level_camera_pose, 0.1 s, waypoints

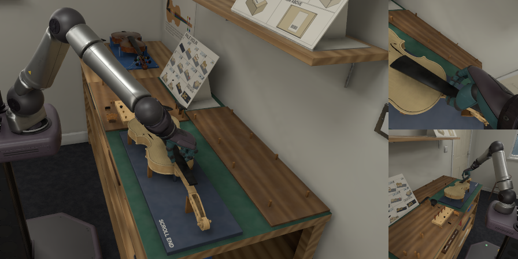R 4 639 878, -4 99 10, 92 0 38, 27, tips 15 25 124, 24 66 125, 7 66 125, -10 43 56, -22 42 51. Base. Camera 775, 4 52 86, 100 -8 0
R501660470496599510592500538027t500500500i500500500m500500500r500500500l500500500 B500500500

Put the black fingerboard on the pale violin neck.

R501661470496599511592499538012t502518495i499489497m499494497
